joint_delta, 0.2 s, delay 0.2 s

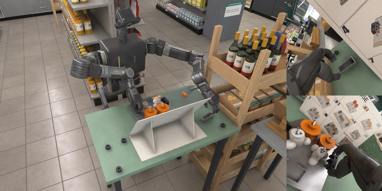R joints 120 27 -119 136 58 -75 112, 375 -77 67, 0 -4 -100, 100 5 0, 51, tips 15 14 124, 24 80 125, 6 82 125, -10 41 60, -22 40 54. L joints 82 45 -73 86 45 -81 43, 617 314 77, -4 24 -97, -99 -15 0, 46, tips 15 -16 125, 24 -77 125, 6 -77 125, -10 -40 66, -21 -39 60. Torso joints 259. Base. Camera 1319 -508 992, -70 35 -63, 46 89 -1

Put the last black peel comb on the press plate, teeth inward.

R477489477496461502523485t500505500i499498500m500497499r500500500l500500501 L500500500500500500500499t500500500i500500500m500500500r500500500l500499499
